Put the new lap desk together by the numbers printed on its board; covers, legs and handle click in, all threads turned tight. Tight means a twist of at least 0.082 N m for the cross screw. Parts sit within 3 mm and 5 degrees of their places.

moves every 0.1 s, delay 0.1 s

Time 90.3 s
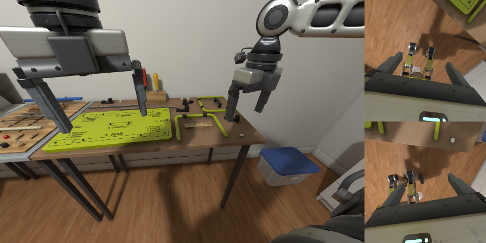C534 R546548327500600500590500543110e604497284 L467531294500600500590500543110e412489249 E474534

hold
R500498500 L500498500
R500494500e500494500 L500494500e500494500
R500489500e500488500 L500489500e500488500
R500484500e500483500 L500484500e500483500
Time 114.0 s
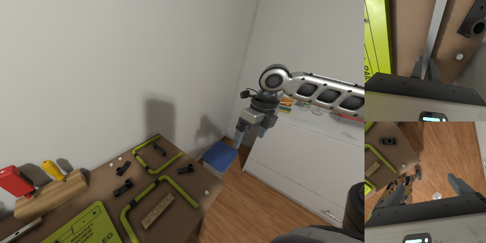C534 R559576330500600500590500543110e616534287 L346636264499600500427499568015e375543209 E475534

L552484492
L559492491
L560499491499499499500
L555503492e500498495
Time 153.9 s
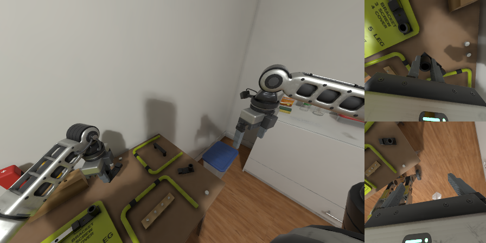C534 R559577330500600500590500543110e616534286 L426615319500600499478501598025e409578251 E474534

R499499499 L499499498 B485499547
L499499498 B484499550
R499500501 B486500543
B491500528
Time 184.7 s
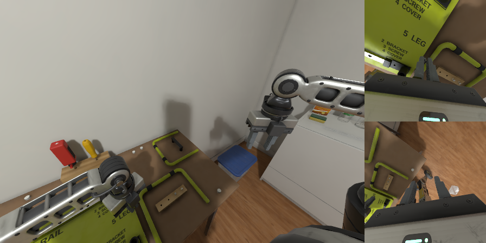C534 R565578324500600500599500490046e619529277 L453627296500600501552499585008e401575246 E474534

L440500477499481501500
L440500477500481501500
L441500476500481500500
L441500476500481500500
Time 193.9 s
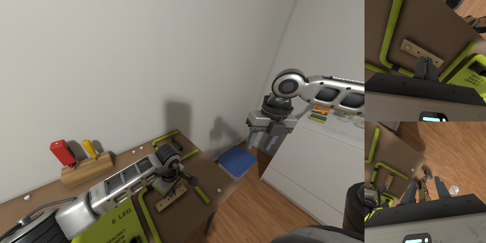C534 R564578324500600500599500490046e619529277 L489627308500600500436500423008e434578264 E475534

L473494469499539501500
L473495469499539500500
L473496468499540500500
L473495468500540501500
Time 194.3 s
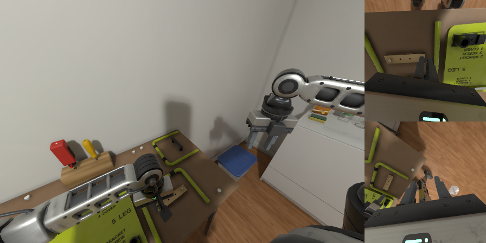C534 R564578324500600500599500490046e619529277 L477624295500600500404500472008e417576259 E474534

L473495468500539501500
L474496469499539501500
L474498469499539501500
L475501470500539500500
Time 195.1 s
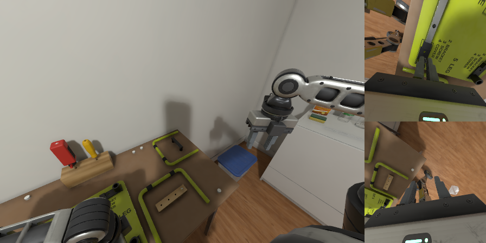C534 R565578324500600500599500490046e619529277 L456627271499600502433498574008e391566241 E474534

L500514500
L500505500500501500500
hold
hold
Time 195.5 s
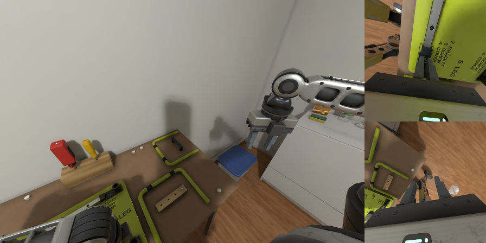C534 R564578324500600500599500490046e619529277 L456632270499600502438498579008e391568240 E474534

hold
L501501500
L501502499500499501500
L501503499
L501505499
L501506499
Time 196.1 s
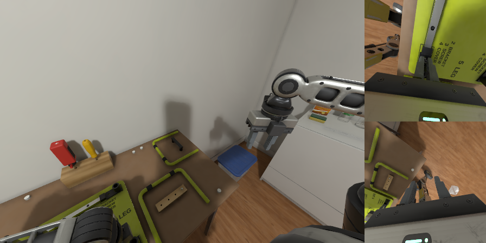C534 R564578324500600500599500490046e619529277 L456633270498600502437497578008e392568240 E475534

L500506500
L500505500
L500505500
L500500500
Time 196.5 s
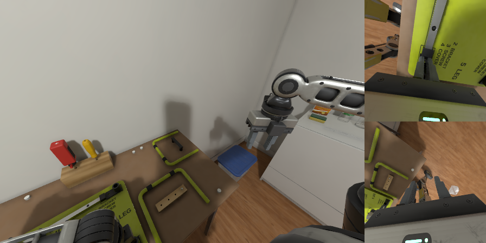C534 R564578324500600500599500490046e619529277 L456635270498600502437497578008e392570240 E475534

hold
hold
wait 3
L500500500500500500510
hold
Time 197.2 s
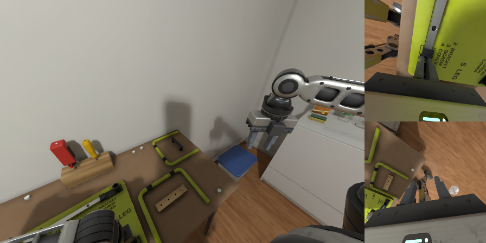C534 R564578324500600500599500490046e619529277 L456635270498600502437497578008e392569240 E475534

hold
hold
L500497500
L500486500
L500475500
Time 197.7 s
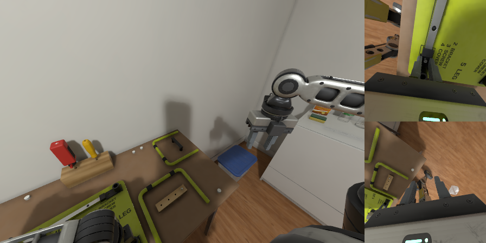C534 R564578324500600500599500490046e619529277 L456634270498600502437498578018e392568240 E474534

L500469500
L500471500
L500482500
hold
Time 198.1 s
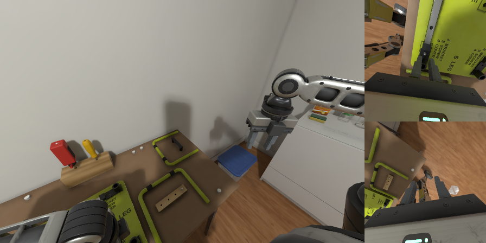C534 R564578324500600500599500490046e619529277 L456623270498600502437497578018e391564241 E474534

hold
hold
B504500494
B512500480
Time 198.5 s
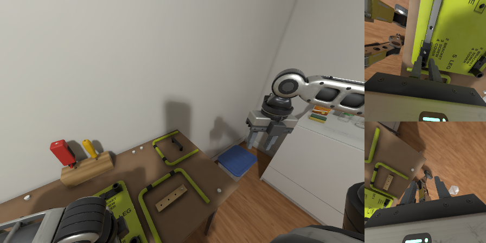C534 R564578324500600500599500490046e619529277 L456621270498600502437497578018e391564242 E475534

B520499466
R500501501 L500501502500501500500 B522499463
L500500501 B517500472
hold
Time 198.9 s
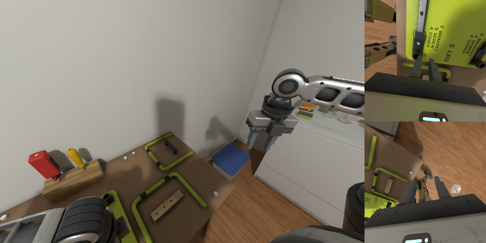C534 R565578323500600500599500490046e620529276 L457621270498600502438497579018e390564243 E474534

R500499499
hold
hold
hold
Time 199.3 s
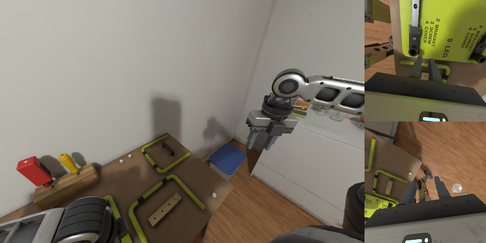C534 R565578324500600500599500490046e619529277 L456621270498600502438497579018e390564242 E475534

hold
L508500508500505500504
L517501518500511500500
L526501528499518500500
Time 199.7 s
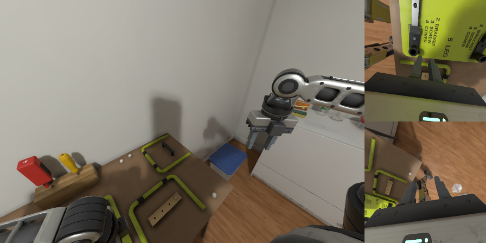C534 R565578324500600500599500490046e620529277 L458621271498600502440497580022e392564243 E474534

L532501535499523500500
L537501540500526499500
L539502542500527499500
L540502543500528500500
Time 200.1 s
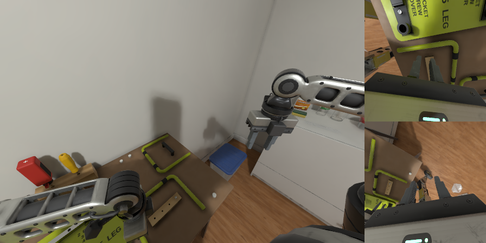C534 R565578324500600500599500490046e619529277 L473622288500600501474499597022e409563262 E474534

L540502542499528500500
L537504540499527499500
L532506534500525499500
L520511522501519500500
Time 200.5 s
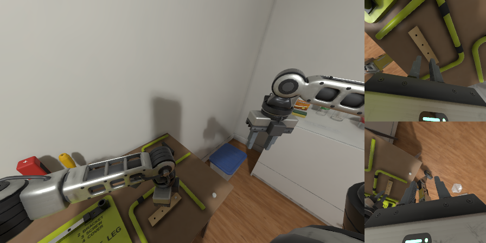C534 R565578324500600500599500490046e619529277 L488623304500600500511500599022e424561271 E474534

L509514510501513500500
L502510503500507500500
L500504501
hold
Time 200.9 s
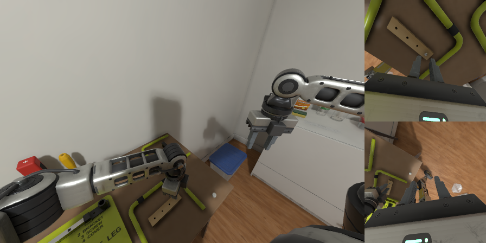C534 R565578324500600500599500490046e619529277 L494628310500600500532500595022e433561273 E475534

hold
L498510500
L497519501501500499500
L498522501
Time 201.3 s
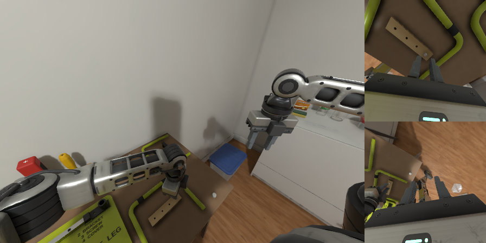C534 R565578324500600500599500490046e619529277 L494630310500600500532500595022e433562273 E475534

L500519500
L500511500
hold
hold
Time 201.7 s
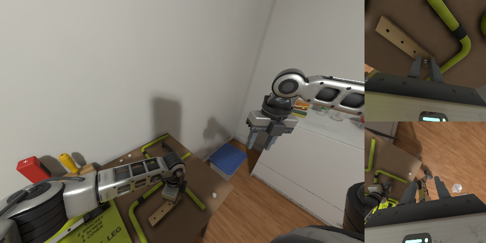C534 R565578324500600500599500490046e619529277 L493637310500600501532499595022e434566272 E474534

L500499500500499500478
hold
L500500500500500500500
hold
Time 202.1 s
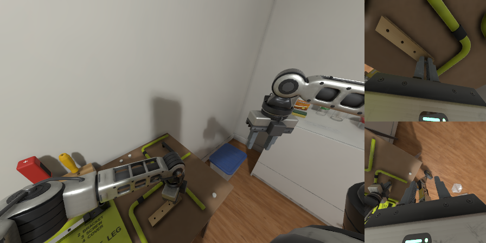C534 R565578324500600500599500490046e619529277 L493637310500600501531499595008e434566272 E474534

hold
hold
L500489500
L497479499500499500500
L482475497500492500500
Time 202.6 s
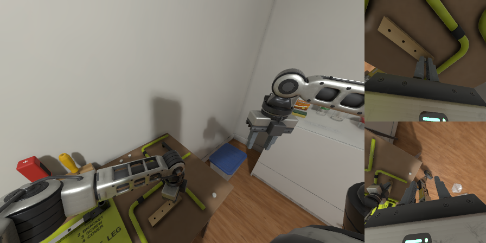C534 R565578324500600500599500490046e619529277 L493634310501600501531499595008e433565272 E475534

L463476494499484500500
L448483491499478500500
L439490489499476500500
L436494488499475500500
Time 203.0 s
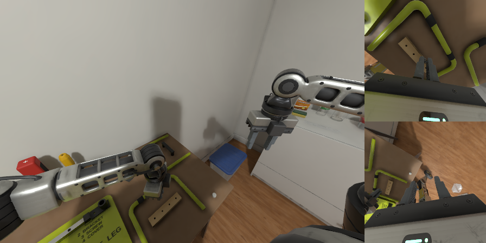C534 R565578324500600500599500490046e619529277 L475625307501600500506500600008e419560268 E475534

L436494488499475500500
L436495488499475500500
L436495488499476500500
L436496488499476500500
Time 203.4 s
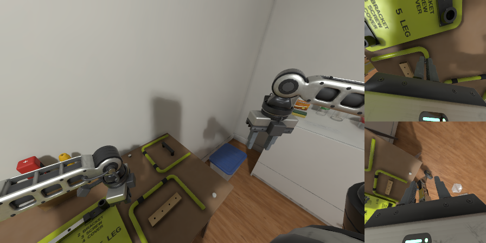C534 R565578324500600500599500490046e619529277 L447623302501600500468501595008e397558254 E474534

L437498489499475500500
L443507490499476500500
L453517491500480500500
L473523495500487500500
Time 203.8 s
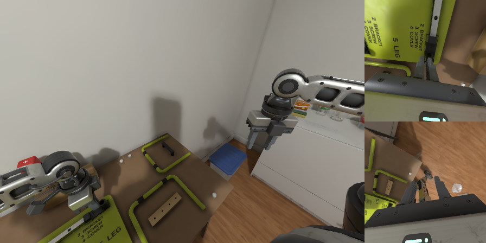C534 R565578324500600500599500490046e620529277 L421624297502600499436502577008e385556238 E474534

L491523499500494500500
L500515500
L501505500500500501500
hold
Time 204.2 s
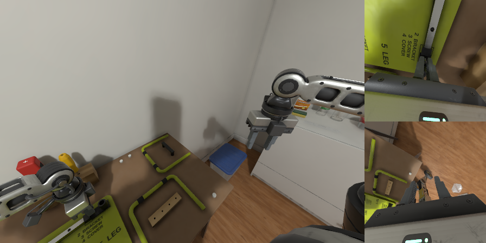C534 R565578324500600500599500490046e619529277 L416632296502600499430502571008e384559234 E474534

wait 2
L501501500
L502502500
L502504500
L500505500
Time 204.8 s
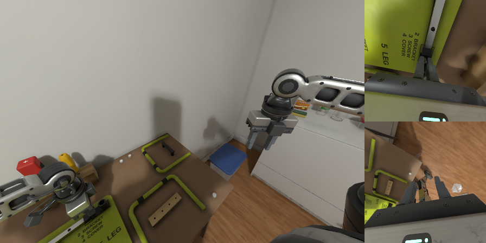C534 R565578324500600500599500490046e619529277 L417632296502600499430502571008e385559234 E474534

L500506500
L500506500
L500505500
L500500500
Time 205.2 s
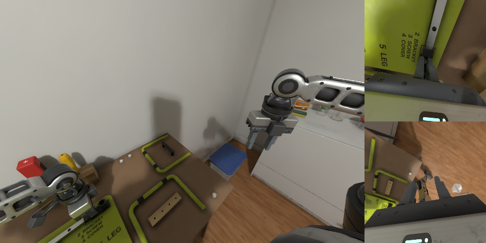C534 R565578324500600500599500490046e619529277 L417635296502600499430502571008e385560235 E475534

hold
hold
hold
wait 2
L499500500500500500510
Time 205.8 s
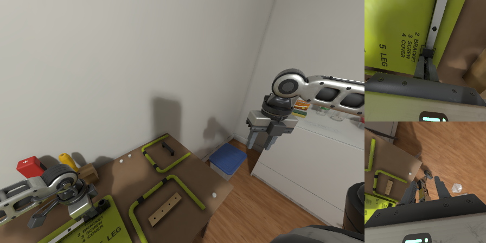C534 R565578324500600500599500490046e619529277 L417634296502600499430502571008e385560235 E474534

hold
hold
L500491500
L500478500500501500540
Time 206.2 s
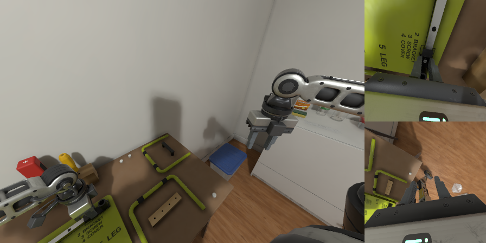C534 R565578324500600500599500490046e619529277 L417635296502600499430502571018e385560234 E475534

L496465502500506500540
L491456503499514500518
L481453508500524500500
L470454512500532500500
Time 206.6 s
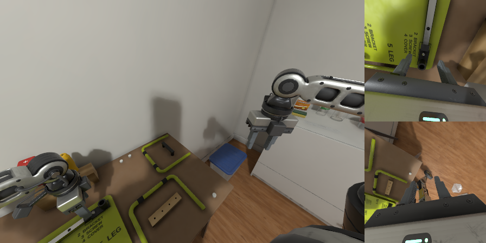C534 R565578324500600500599500490046e619529277 L415620297501600499438502578065e383554234 E474534

L462458515500536500500
L459462516500538500500
L459464517500539500500
L459465517500539500500
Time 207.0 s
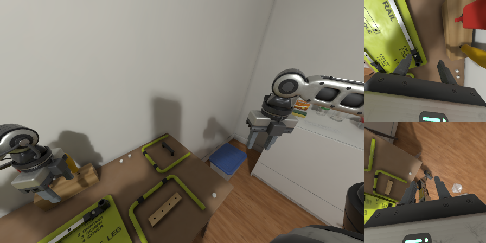C534 R565578324500600500599500490046e619529277 L400602303501600499485501599065e381544234 E475534

L459465516501538500500
L459465516501538500500
L461468516501537501500
L465473515501535501500
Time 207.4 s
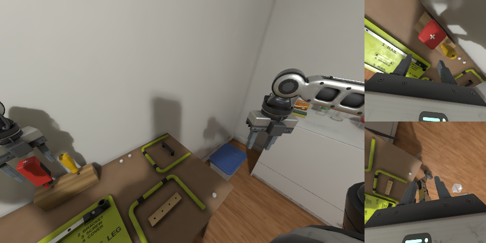C534 R565578324500600500599500490046e619529277 L382586310501600499541500591065e383537239 E475534

L474487510500527501500
L486503505500516501500
L494508502500508500500
L498504501500503500500
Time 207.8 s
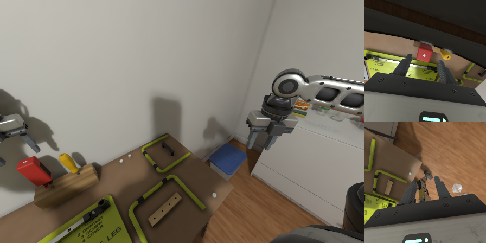C534 R565578324500600500599500490046e619529277 L370580314500600500573500568065e386534245 E474534

hold
hold
L499510499
L498520499500499501500
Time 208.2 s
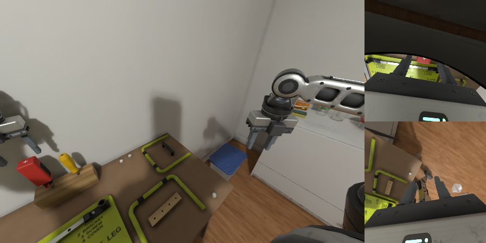C534 R565578324500600500599500490046e619529277 L370581315500600500575500566065e386534245 E474534

L499527499
L500530500
L500532500
L500531500
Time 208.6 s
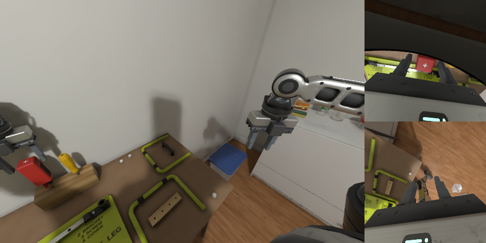C534 R565578324500600500599500490046e619529277 L370592314500600499574501567065e386539244 E475534

L500525500
L500519500
L500510500
hold
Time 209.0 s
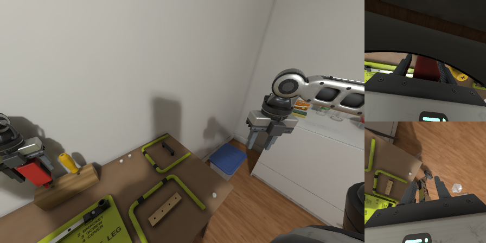C534 R565578324500600500599500490046e619529277 L370603314500600500574501567065e386544244 E475534

hold
L500500500501500500460
L500500500500500500460
L500500500500500500460
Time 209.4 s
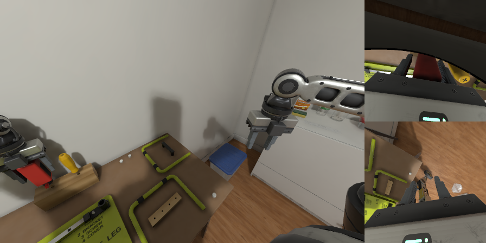C534 R565578324500600500599500490046e619529277 L369604314500600500574500567048e386544244 E474534

L500500500500500500460
hold
hold
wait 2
L500490500
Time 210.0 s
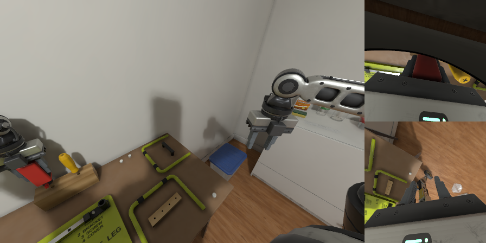C534 R565578324500600500599500490046e619529277 L369604314500600500574500567042e386544244 E474534

L500480500
L500472501
L501469500
L501467500
